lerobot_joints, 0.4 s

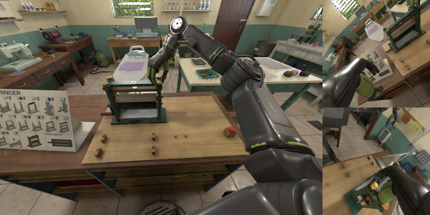R joints 102 30 -78 54 125 -98 -67, 542 -162 278, 0 1 -100, -19 98 1, 18, tips 16 31 123, 24 65 125, 6 63 124, -10 40 62, -21 40 56. L joints 131 82 -84 119 103 -94 26, 353 331 340, 0 0 -100, -97 26 0, 40, tips 14 -20 124, 24 -74 126, 7 -75 125, -10 -40 66, -22 -40 59. Torso joints 432. Base. Head -18 42. Camera 103 -25 528, 70 -24 -67, -32 -95 0
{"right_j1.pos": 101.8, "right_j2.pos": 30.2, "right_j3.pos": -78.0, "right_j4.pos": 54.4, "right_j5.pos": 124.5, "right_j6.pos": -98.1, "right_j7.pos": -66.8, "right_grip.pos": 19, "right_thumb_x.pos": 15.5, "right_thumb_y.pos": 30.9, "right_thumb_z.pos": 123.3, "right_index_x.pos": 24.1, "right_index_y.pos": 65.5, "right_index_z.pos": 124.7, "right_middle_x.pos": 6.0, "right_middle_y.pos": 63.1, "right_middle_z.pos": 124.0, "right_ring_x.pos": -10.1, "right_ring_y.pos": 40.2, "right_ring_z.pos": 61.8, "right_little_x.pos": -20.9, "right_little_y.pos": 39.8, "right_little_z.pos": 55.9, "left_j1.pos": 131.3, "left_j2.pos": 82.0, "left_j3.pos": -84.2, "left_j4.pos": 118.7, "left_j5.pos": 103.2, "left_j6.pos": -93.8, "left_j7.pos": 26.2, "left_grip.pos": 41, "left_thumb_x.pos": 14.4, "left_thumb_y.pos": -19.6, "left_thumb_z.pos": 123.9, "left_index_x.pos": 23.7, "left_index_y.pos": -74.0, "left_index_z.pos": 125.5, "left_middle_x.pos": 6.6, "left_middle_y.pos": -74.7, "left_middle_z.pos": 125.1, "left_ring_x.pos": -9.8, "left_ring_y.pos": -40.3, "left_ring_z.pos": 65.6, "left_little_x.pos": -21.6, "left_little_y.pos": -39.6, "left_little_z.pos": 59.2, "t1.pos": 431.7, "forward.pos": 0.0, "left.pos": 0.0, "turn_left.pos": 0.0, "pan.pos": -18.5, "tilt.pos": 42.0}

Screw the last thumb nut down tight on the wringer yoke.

{"right_j1.pos": 103.0, "right_j2.pos": 35.9, "right_j3.pos": -80.6, "right_j4.pos": 62.6, "right_j5.pos": 123.1, "right_j6.pos": -88.8, "right_j7.pos": -54.0, "right_grip.pos": 2, "right_thumb_x.pos": 18.5, "right_thumb_y.pos": 58.1, "right_thumb_z.pos": 112.0, "right_index_x.pos": 21.5, "right_index_y.pos": 49.2, "right_index_z.pos": 119.3, "right_middle_x.pos": 5.2, "right_middle_y.pos": 50.8, "right_middle_z.pos": 118.6, "right_ring_x.pos": -10.0, "right_ring_y.pos": 40.6, "right_ring_z.pos": 58.4, "right_little_x.pos": -21.0, "right_little_y.pos": 40.1, "right_little_z.pos": 52.6, "left_j1.pos": 131.4, "left_j2.pos": 81.7, "left_j3.pos": -84.2, "left_j4.pos": 118.6, "left_j5.pos": 103.2, "left_j6.pos": -93.8, "left_j7.pos": 26.5, "left_grip.pos": 42, "left_thumb_x.pos": 14.5, "left_thumb_y.pos": -19.4, "left_thumb_z.pos": 123.9, "left_index_x.pos": 23.7, "left_index_y.pos": -73.7, "left_index_z.pos": 125.5, "left_middle_x.pos": 6.6, "left_middle_y.pos": -74.7, "left_middle_z.pos": 125.1, "left_ring_x.pos": -9.8, "left_ring_y.pos": -40.2, "left_ring_z.pos": 65.4, "left_little_x.pos": -21.3, "left_little_y.pos": -39.5, "left_little_z.pos": 58.6, "t1.pos": 431.2, "forward.pos": -0.1, "left.pos": 0.1, "turn_left.pos": 0.0, "pan.pos": -18.5, "tilt.pos": 42.0}
